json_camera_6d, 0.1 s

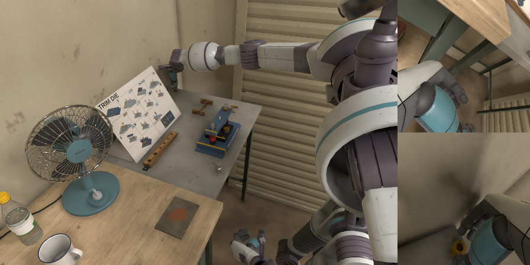R -147 -294 1652, 3 76 65, -18 -64 75, 37, tips 22 30 153, 34 87 155, 9 89 154. L 200 376 993, 48 -19 85, 82 -25 -52, 40, tips 21 -27 153, 30 -88 155, 6 -88 154. Base. Camera 1695, -4 -78 -62
{"right": {"position": [-0.147, -0.294, 1.652], "rotation": [-0.983, 0.138, -0.118, -0.179, -0.639, 0.748], "gripper": 0.037, "thumb": [0.022, 0.030, 0.153], "index": [0.034, 0.087, 0.155], "middle": [0.009, 0.089, 0.154]}, "left": {"position": [0.200, 0.376, 0.993], "rotation": [-0.314, -0.949, -0.039, 0.818, -0.249, -0.518], "gripper": 0.040, "thumb": [0.021, -0.027, 0.153], "index": [0.030, -0.088, 0.155], "middle": [0.006, -0.088, 0.154]}, "base": [0.000, 0.000, 0.000]}

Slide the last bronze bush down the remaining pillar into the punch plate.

{"right": {"position": [-0.148, -0.285, 1.660], "rotation": [-0.984, 0.137, -0.118, -0.179, -0.642, 0.746], "gripper": 0.037, "thumb": [0.021, 0.030, 0.153], "index": [0.034, 0.087, 0.155], "middle": [0.009, 0.087, 0.154]}, "left": {"position": [0.200, 0.376, 0.993], "rotation": [-0.314, -0.949, -0.040, 0.818, -0.249, -0.518], "gripper": 0.040, "thumb": [0.021, -0.027, 0.153], "index": [0.030, -0.088, 0.155], "middle": [0.006, -0.088, 0.154]}, "base": [0.000, 0.000, 0.000]}
